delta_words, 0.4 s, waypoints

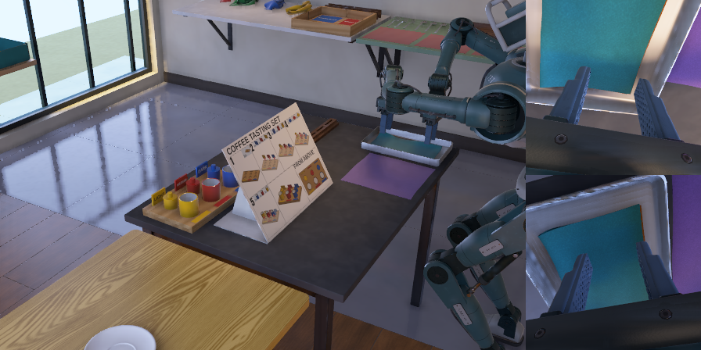R 603 934 2034, -4 100 -6, -53 -7 -85, 46. L 459 934 2130, -5 100 -7, -53 -9 -84, 46. Base. Camera 1007, 0 47 88, 100 0 0

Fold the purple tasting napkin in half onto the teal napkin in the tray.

R left 73 down 13 near 144 tipaway 3 tipright 1 L left 71 down 11 near 145 tipaway 3 tipright 2 B500500500
